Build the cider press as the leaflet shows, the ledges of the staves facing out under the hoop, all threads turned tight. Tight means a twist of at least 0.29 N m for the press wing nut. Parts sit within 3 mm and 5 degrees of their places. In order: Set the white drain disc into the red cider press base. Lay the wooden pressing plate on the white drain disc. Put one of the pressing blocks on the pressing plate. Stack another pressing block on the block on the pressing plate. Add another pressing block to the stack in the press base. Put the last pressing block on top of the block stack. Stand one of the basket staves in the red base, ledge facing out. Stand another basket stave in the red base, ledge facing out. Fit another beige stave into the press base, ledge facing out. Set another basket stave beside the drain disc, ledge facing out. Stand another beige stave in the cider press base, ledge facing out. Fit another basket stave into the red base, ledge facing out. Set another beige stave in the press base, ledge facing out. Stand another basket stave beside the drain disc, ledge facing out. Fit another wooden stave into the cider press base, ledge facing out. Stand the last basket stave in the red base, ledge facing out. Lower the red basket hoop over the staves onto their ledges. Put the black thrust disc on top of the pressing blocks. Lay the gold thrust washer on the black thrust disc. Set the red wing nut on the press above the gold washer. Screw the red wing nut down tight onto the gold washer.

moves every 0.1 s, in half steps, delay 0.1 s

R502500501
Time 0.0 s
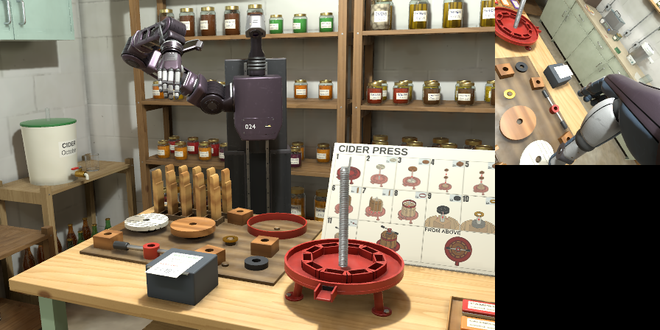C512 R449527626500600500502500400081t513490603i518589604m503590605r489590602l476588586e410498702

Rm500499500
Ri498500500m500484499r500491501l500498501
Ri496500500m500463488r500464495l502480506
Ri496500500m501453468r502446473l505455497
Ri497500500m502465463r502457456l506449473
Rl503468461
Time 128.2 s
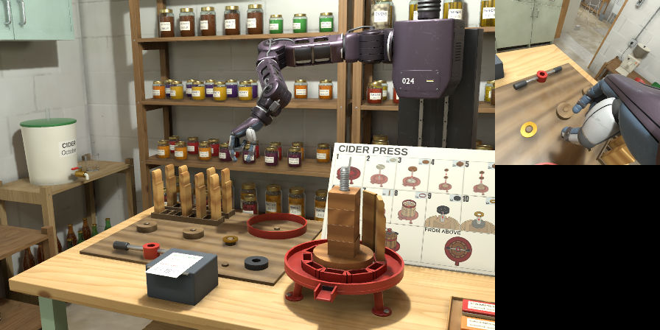C512 R492570611497595470400498506013t513521605i513558606m506536562r492534556l482533550e520503683

R419512602500520500500
R418514604502520501500
R417514601500520500500
R417512601499520502500
R417512601499520502500
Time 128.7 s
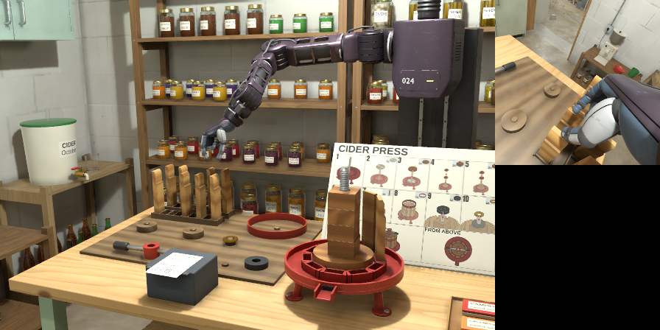C512 R470574637492595471403499524013t513521605i513558606m506536562r492534556l482533550e524503698

R419512602502520501500
R419514602502520501500
R425516597501520503500
R444526575499516502500
R466534549499510502500e492512476
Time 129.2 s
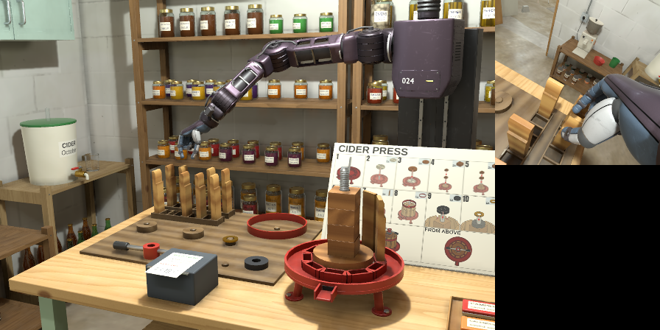C512 R450578662486595472408499540013t513521605i513558606m506536562r492534556l482533550e525504701

R486524522e489508476
R495508504
hold
hold
hold
hold
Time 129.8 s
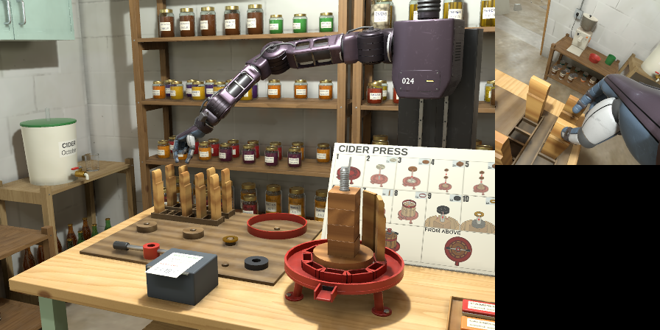C512 R446582666485595472409498542013t513521605i513558606m506536562r492534556l482533550e524505698

R504500498
R505500496
hold
R504498498
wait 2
R503514499500498500500
R503530499
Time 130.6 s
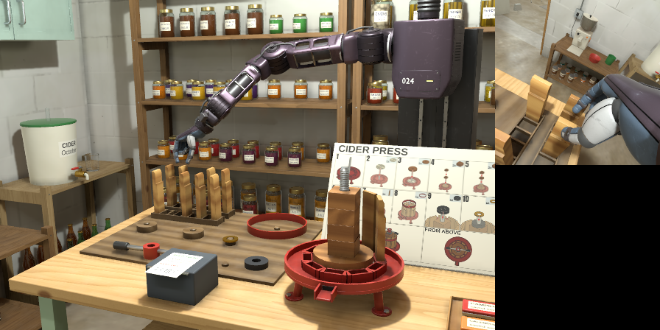C512 R446582666485595472409498542013t513521605i513558606m506536562r492534556l482533550e524505698

R503540499
R502534501502498501500
R503520499
R503506499
hold
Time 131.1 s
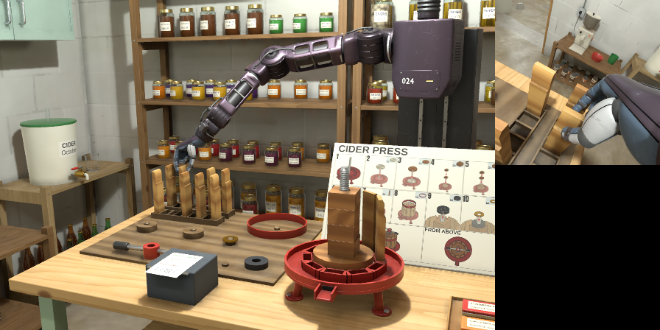C512 R446590666486595473409498540013t513521605i513558606m506536562r492534556l482533550e523509693

Rt500505500i500494500
hold
Rt500505500i500493500
Rt500505500i501493500
Rt500505500i501493500
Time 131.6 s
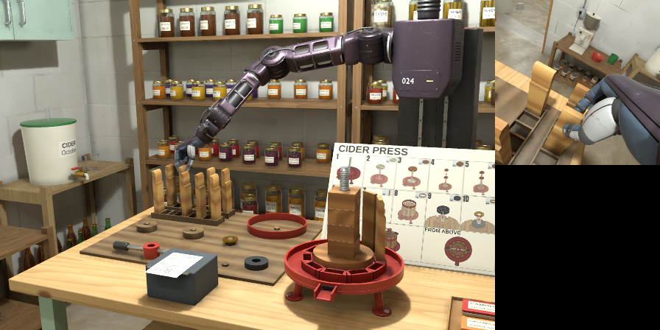C512 R446590666486595473409498541005t513526605i513552606m506536562r492534556l482533550e523509693

Rt500505500i501493500
Rt500504499i501494498
Rt500508497i501490496m500501498r500500498l500500499
Rt501513495i502487494m500500497l500500498
Rr500500497
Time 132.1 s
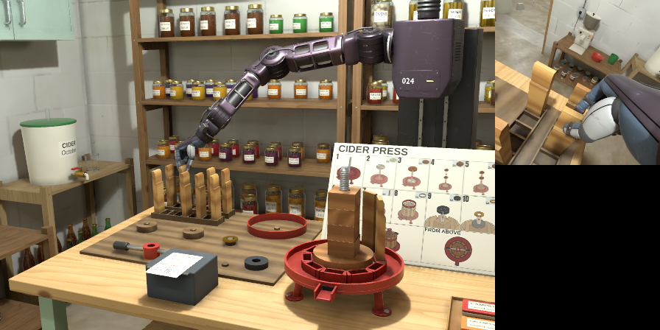C512 R446590666486595473409498541002t513527605i513548606m506537561r492534555l482533549e523509693

Rt501514495i502487495m500500497l501500498
Rr500500498l501500498
R503496499m500500497r500500498
R503482499
R503466499t502513496m500500497r500500498l500500498
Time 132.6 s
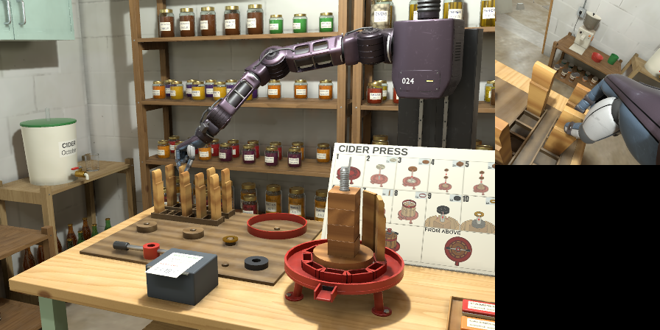C512 R446590666486595473409498540001t512529604i513548606m506537557r492533551l483533546e523509693

R504460501
R504464501m500500498r499500498l500500498
R504478498
Rm500501498r500501498l500501499
hold
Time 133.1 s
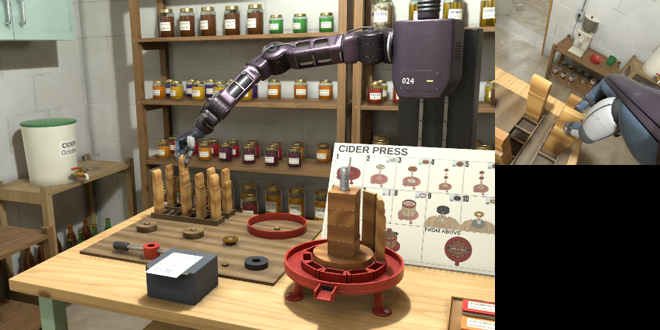C512 R446583666486595473409498541001t513528604i513548606m506537554r492533549l482533544e524505698

R503498499
hold
Rr499501499l500501499
hold
R503496499
hold
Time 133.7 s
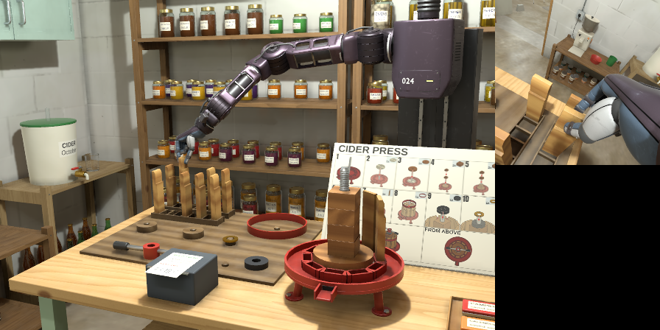C512 R446583666486595473409498541002t513528604i513548606m506538553r491535547l482535543e524505698

hold
hold
R503468499
R503436499
R503406502
R504390501
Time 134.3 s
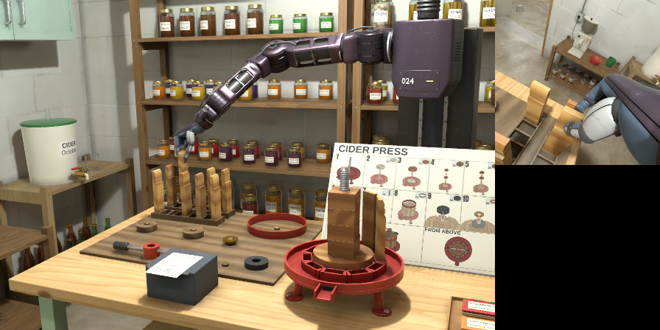C512 R446577666485595473409498541002t513528604i513548606m506538553r491535547l482535543e525503701

R503382499
R503386499
R501406498
R502430497
R502462497
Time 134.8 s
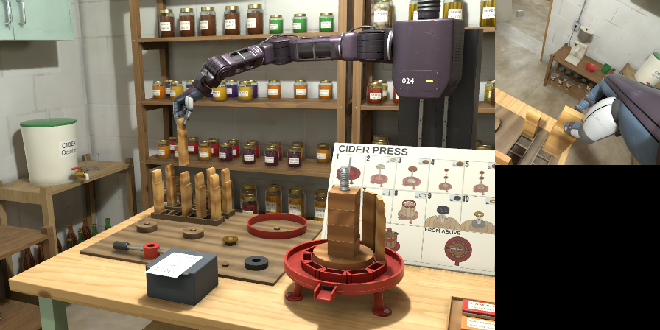C512 R446550666485595473409498541002t513528604i513548606m506538553r491535547l482535543e529499710

R503486499
hold
hold
hold
hold
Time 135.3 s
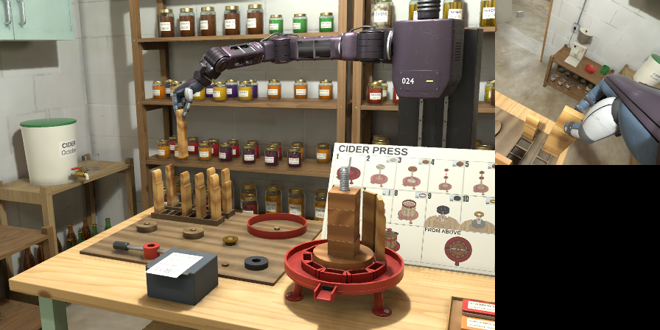C512 R446545666486595473409498541002t513528604i513548606m506538553r491535547l482535543e529498710

hold
R502498497
hold
hold
hold
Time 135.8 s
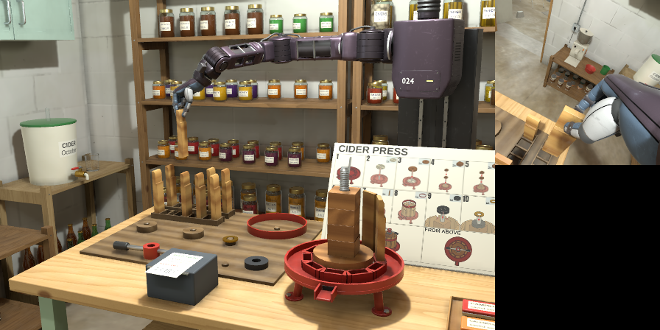C512 R446545666486595473409498541002t513528604i513548606m506538553r491535547l482535543e529498710

B500499503
B500494514
R501500498 B500488528
B500482543
B500477555
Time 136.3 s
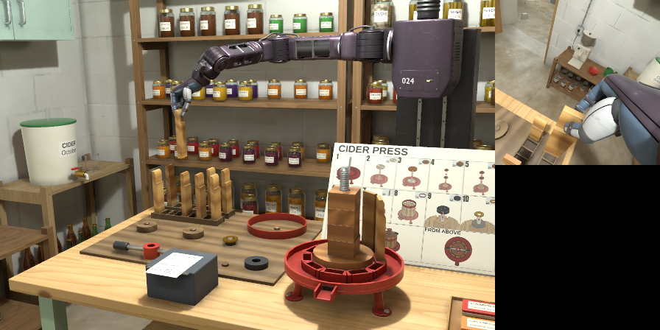C512 R445545660486595472407498537002t513528604i513548606m506538553r491535547l482535543e525498707

B500473566
Rt503513496r500501500 B500471572
B500470574
B500470574
B500471570
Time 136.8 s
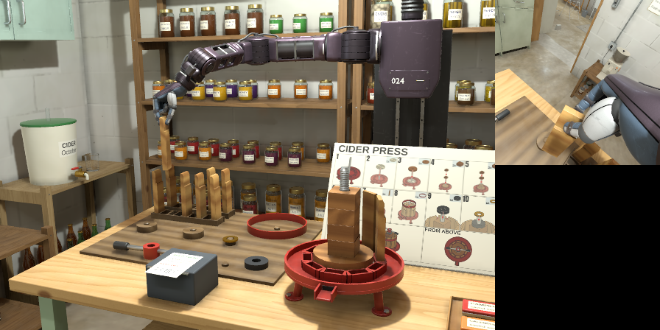C512 R439546621494595470401498514002t513528604i513548606m506538553r491535547l482535543e506498685

B500473565
B500478554
B500483542
B500489527
B500495512
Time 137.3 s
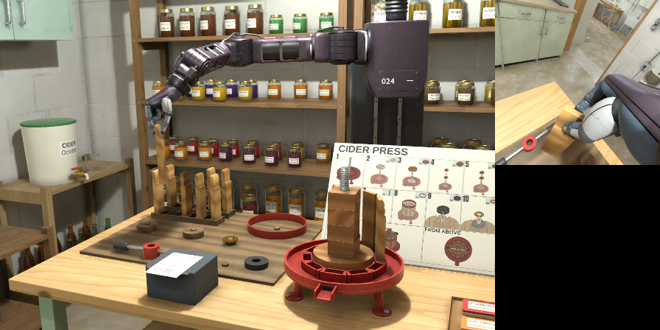C512 R442546584501595469400498492002t514528605i513548606m506538553r491536547l482535543e494498663

hold
hold
hold
hold
hold
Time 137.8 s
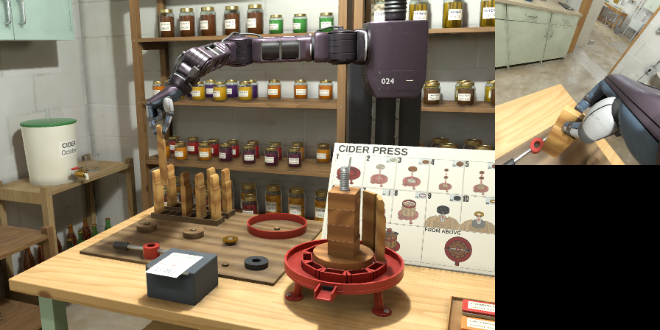C512 R443545581501595469401498490002t514528605i513548606m506538553r491536547l482535543e493498660

hold
hold
R527502484501494503500
R552508465501486503500
R579514444501480506500t500513496
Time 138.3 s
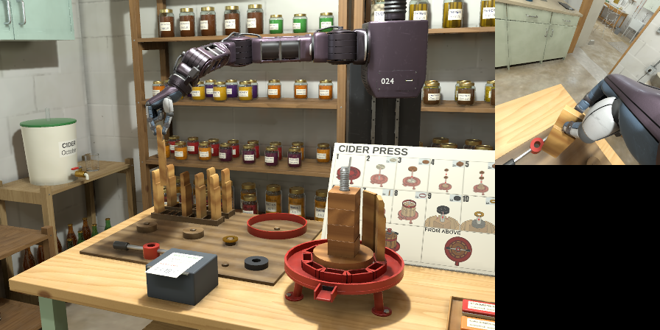C512 R444546580501595469401497489002t514528605i513548606m506538553r491536547l482535543e493498660

R597516432501474506500
R608518430501472506500
R612518430501470506500
R615518437500470507500
R618518441500468507500
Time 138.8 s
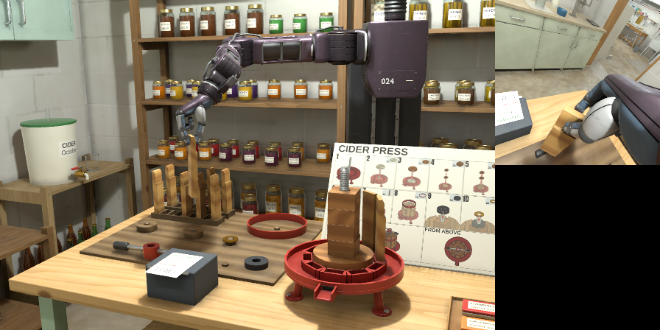C512 R467550565503596471406493468002t513528605i513548606m506538553r491536547l482535543e493499653

R618520448500470507500
R623520451500468507500e509504449
R627520456498468506500e512502448
R628518462498468506500
R627518470498470506500
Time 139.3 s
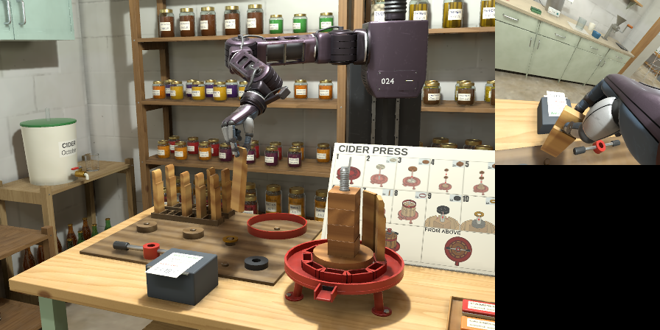C512 R497555551504596471418487444002t513528605i513548606m506538553r491536547l482535543e496500641

R626518475497470508500
R632520481496468507500
R630520487497470505500e527514444
R630520492497470505500e531512441
R631520497496470507500e534512441
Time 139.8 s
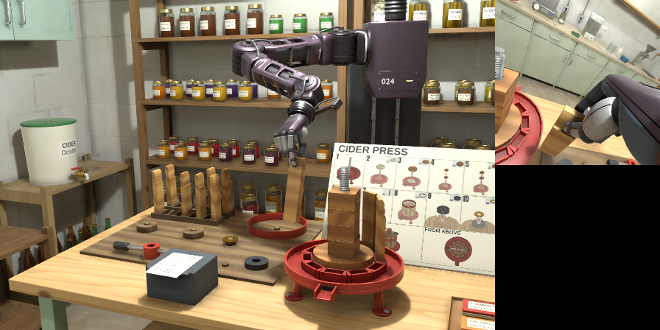C512 R529560545506595470437481425002t513528605i513548606m506538553r491536547l482535543e501504627

R630520502496470507500
R622518503497472505500
R597520506498478503500
R563524505499486502500
R533518505497492501500
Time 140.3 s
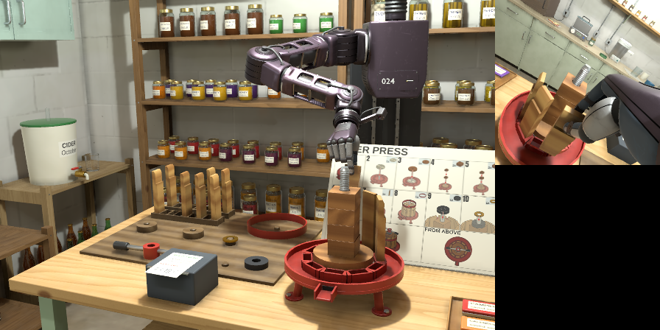C512 R559566545508595470457476413002t513528605i513548606m506538553r491536547l482535543e510509613

R514510504
R507502504
hold
hold
R502498501
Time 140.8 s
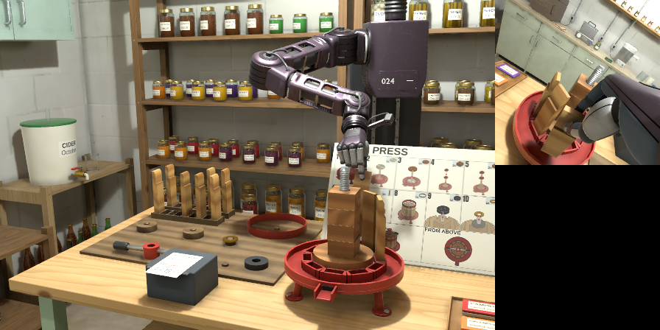C512 R563569545509595469460475412002t513528605i513548606m506538553r491536547l482535543e512511612

hold
hold
hold
R501498503
hold
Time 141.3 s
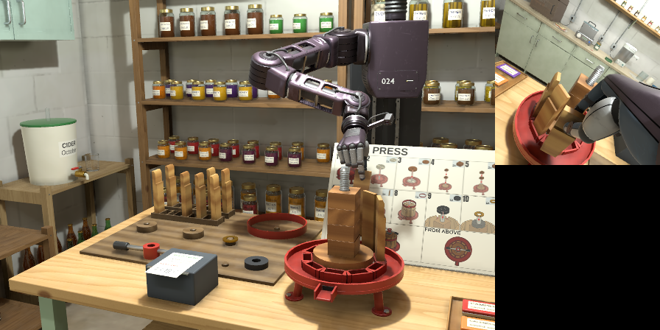C512 R563568545509595469460475412002t513528605i513548606m506538553r491536547l482535543e512511612

Rt502514496
hold
hold
R497502486501498503500
R491506473
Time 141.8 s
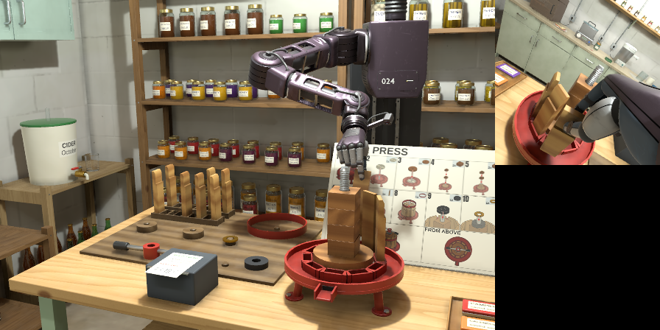C512 R563568546509595469460475412002t513529605i513548606m506538553r491536547l482535543e512511612

R489508469499498504500e507492490
R492510476e509498489
R496506488
R499502497
hold
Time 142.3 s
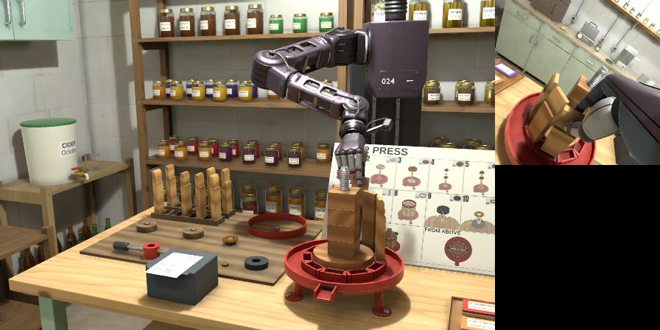C512 R561571540507595469462474411002t513529605i513548606m506538553r491536547l482535543e514511610

hold
hold
R504498501502498504500
R504498501503496507500
hold
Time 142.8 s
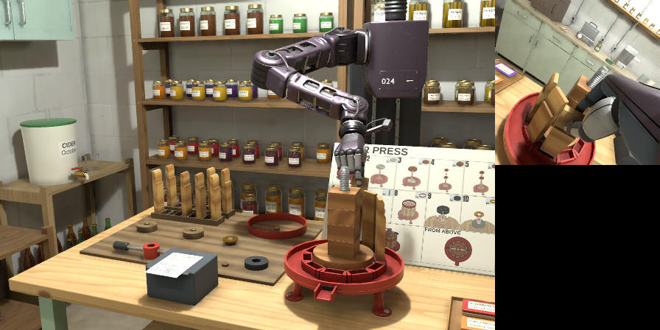C512 R560571540507595469462474411002t513529605i513548606m506538553r491536547l482535543e514511610

hold
R501504503
R502510504
R506508506499498502500
R513502506
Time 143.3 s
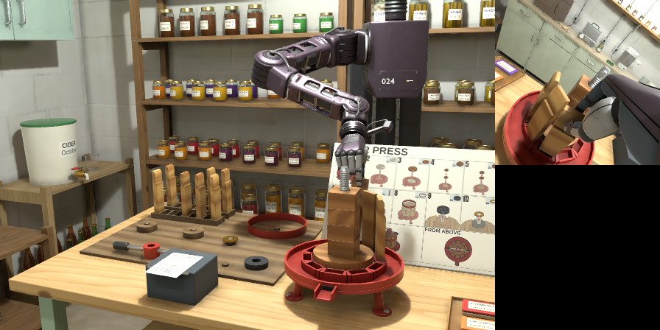C512 R560572540505595470464474410002t513529605i513548606m506538553r491536547l482535543e514511610

R511502505
R504504501501500498500
R493506496506500494500
R485504490508500491500
R483500486509500489500
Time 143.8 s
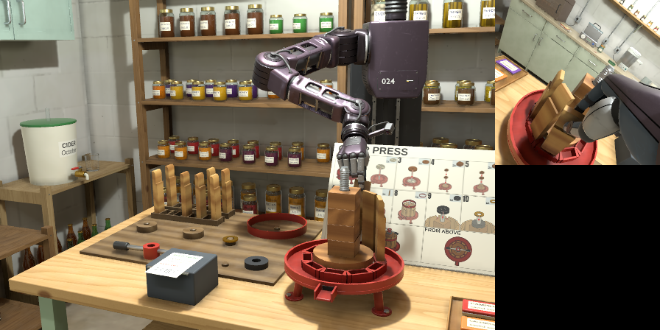C512 R562573540506595471465474410002t513529605i513548606m506538553r491536547l482535543e515512609

R486498488509498489500
R493498493505498492500
R499498497502500497500
hold
hold
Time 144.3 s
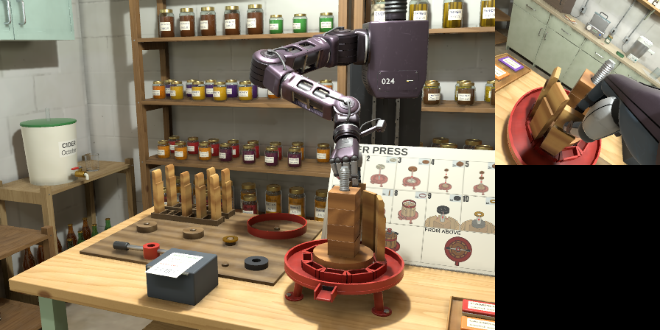C512 R558574537514596477464483408002t513529605i513548606m506538553r491536547l482535543e513510611

hold
R493504496506498494500
R484510487512498489500
R480512482514498485500
R482510484513500484500
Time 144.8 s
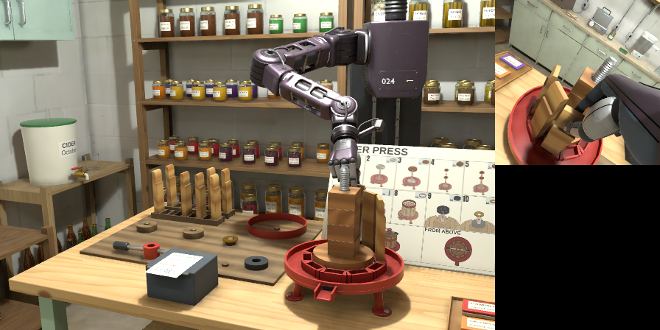C512 R557575536517597481464489407002t513529605i513548606m506538553r491536547l482535543e513510611

R489504491
R497500498502500497500t501510497i502490497
Rt500504499i500497499
Rt500499500i500501500
Rt500497500i500503500
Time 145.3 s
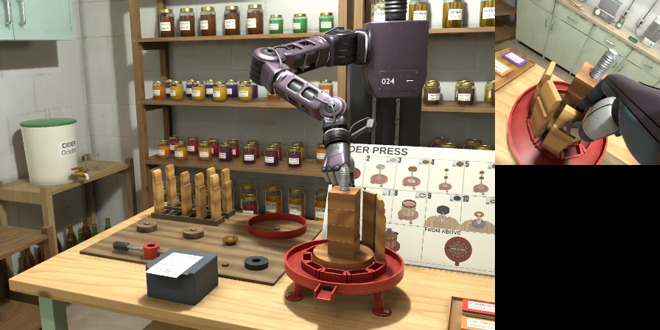C512 R555576534524596487464497407002t514529605i513549606m506538553r491536547l482535543e513509610

Rt500495500i499504500
Rt499493499i499508499m500499504r500500503l500500502
R503498502t499496499i499506499r500499503l500499503
Ri500503500m500499506r500498506l500498505
R503494502r500499504l500499503e498488499
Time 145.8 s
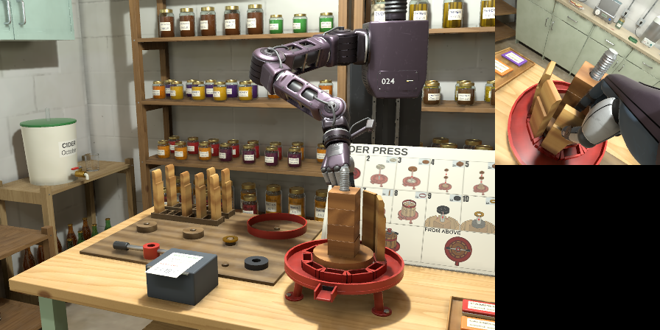C512 R554576534524596487464497407012t513522604i512556605m506537556r492535549l482534544e513509610

R502472501t500501500i500499500m499501503r500500503
R499450504t500499501i500501500m499501503r500500502l500500501
R482440520500506500500m500500502l500500501
R462444540500514500500t500499500i500501500m500500502
R436468566500526500500r500500501l501500501
